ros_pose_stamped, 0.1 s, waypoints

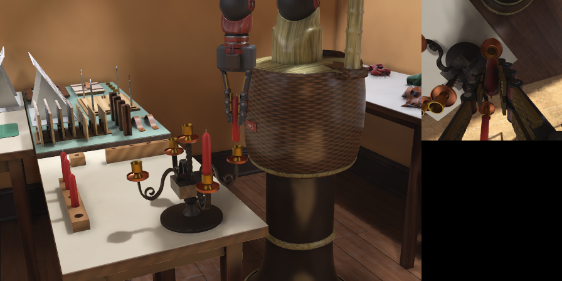R 375 220 1034, 2 0 -100, -74 67 -2, 18. Base. Camera 958 1289 1378, -41 -86 -32, -90 44 -3
pose: {position: {x: 0.3752, y: 0.2200, z: 1.0338}, orientation: {x: -0.404, y: 0.915, z: -0.006, w: 0.009}}
gripper: {position: 0.0182}
base: {forward: 0.0000, left: 0.0000, turn_left: 0.000}

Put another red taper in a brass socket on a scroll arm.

pose: {position: {x: 0.3642, y: 0.2088, z: 1.0138}, orientation: {x: -0.404, y: 0.915, z: -0.006, w: 0.009}}
gripper: {position: 0.0004}
base: {forward: 0.0006, left: 0.0001, turn_left: 0.000}
